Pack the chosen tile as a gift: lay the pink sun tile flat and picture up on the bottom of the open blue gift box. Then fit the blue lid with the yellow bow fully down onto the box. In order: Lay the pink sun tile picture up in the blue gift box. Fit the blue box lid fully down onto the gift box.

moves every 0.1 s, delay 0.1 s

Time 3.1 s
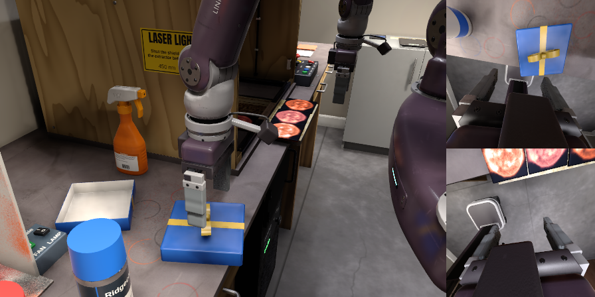C528 R583587489501600502540498592094e589469452 L497592372500600499536500593094e523474349

R503509527511512500500
R501511532513514502500
R498512536515515505500
R494512538516516508500
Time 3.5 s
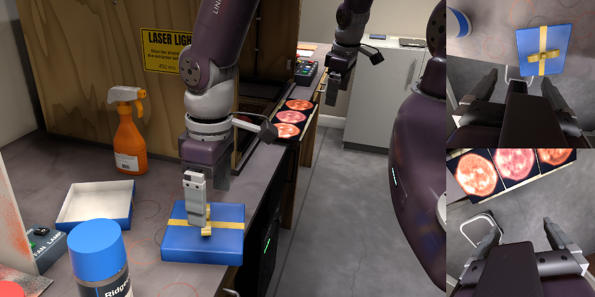C528 R584592502501598518556484581094e589474456 L497592372500600499536500593094e523474349

R489513538516517512500
R484512537516517517500e501524511
R478511533514516522500e502526510 Le499501500
R471511527510515526500e502528508 Le499500501
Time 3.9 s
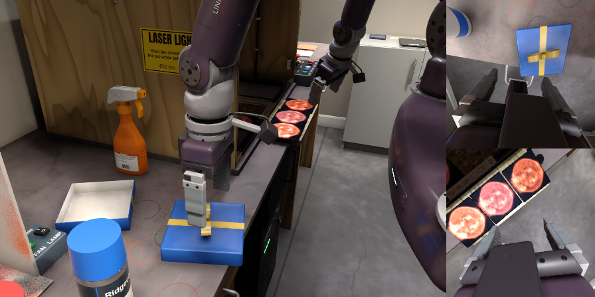C528 R578599519490591541578482560094e589484461 L497592372500600499536500593094e523474349

R466511518506513530500e503529507 Le498500501
R464510508501511533500e504529507 Le498500501
R465509499495509534500e506529506 Le498500501
R470508490489508533500e508528504 Le498500501
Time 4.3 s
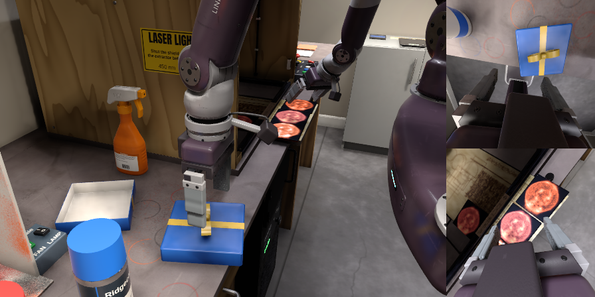C528 R563604526462578550589517542094e590496464 L497592372501600499536500593094e523474349

R479506485485507532500e512526503 Le498500501
R491503483482507529500
R506501484480507526500
R521499486480508522500
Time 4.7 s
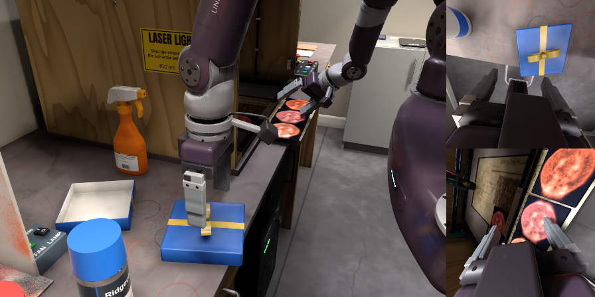C528 R556607521435565540575562522094e594506466 L497592372501600499536500593094e522473350

R535497490481508517500
R543497491483509512500
R545497493485509509500
R541497493487507506500
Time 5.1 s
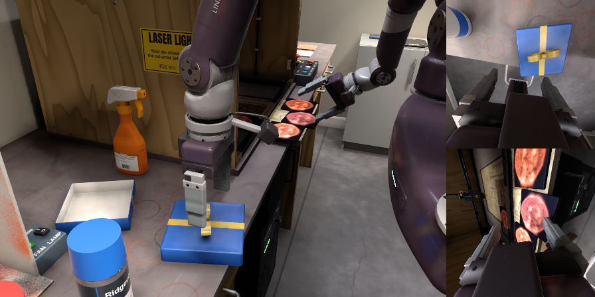C528 R571606517425558533559580493094e608509469 L497592372501600499536500593094e522473350

R532498493490506504500
R520498494494504503500
R510499497
R503499498499500500500
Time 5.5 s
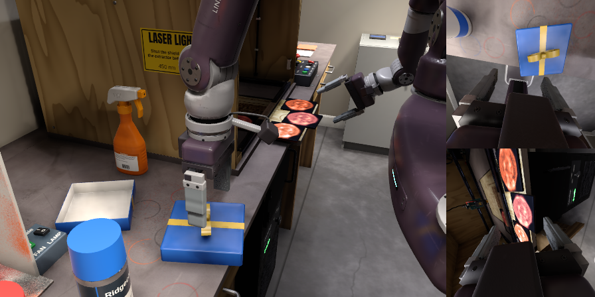C528 R582605515424557531553582479094e619508469 L497592372500600499536500593094e522473350

hold
hold
R501499499
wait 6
R500498498
hold
